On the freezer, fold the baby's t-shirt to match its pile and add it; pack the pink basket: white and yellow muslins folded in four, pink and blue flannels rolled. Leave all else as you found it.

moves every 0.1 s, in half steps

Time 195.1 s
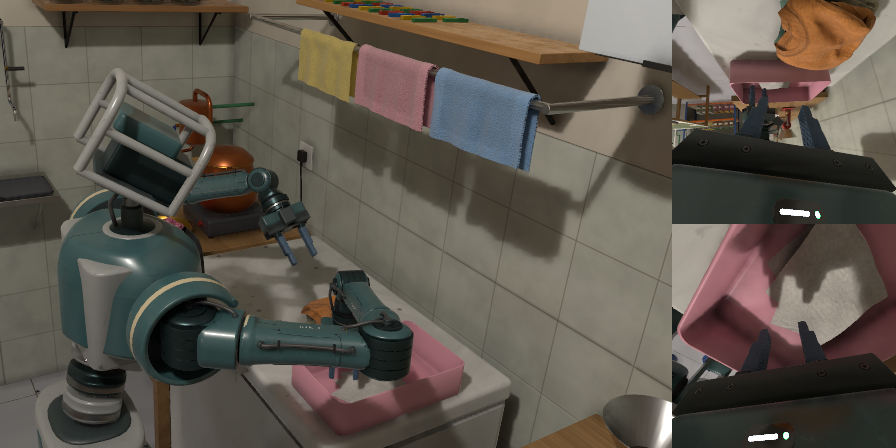C522 R521716559500600500600500499039e531649486 L495677621553568450582474551044e395660661

R497528500499490502500
R498530499500490500497
R498530499502490501500
R500528500502490501500
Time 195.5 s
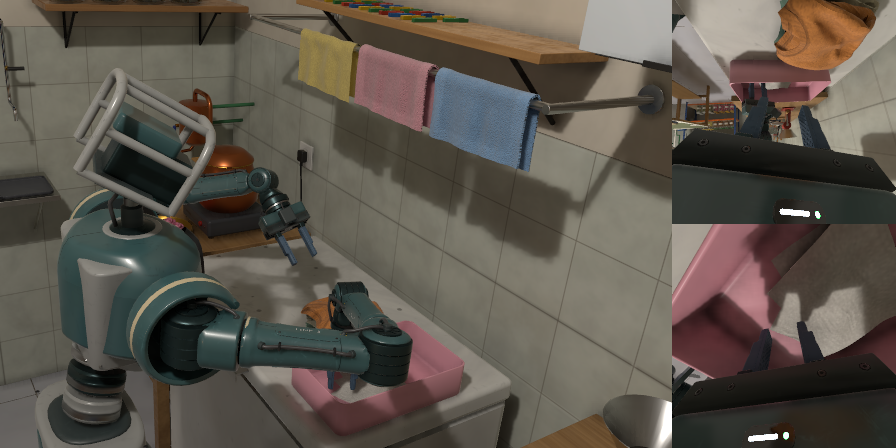C522 R520722559499600500600501507036e531652487 L495677621553568450582474551044e395660661

R500516500500494500500
hold
hold
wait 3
R500504500
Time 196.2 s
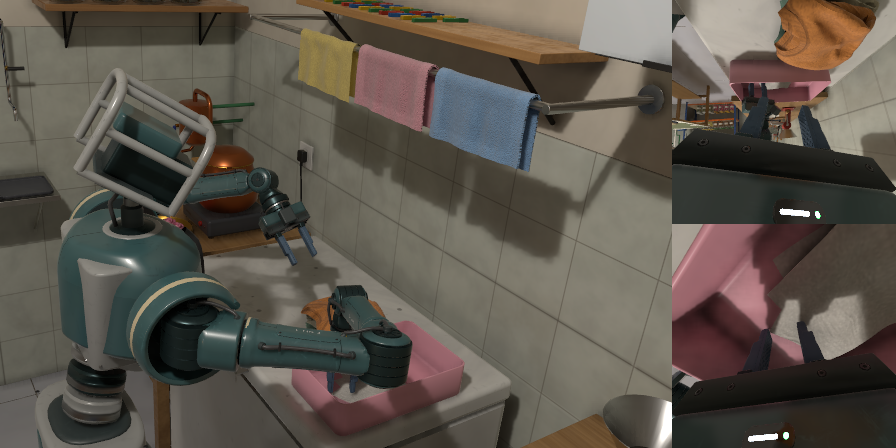C522 R520724559499600500600501508036e531653487 L495677621553568450582474551044e395660661

R503512500501500498500
R501516498
R500512500
R500508500
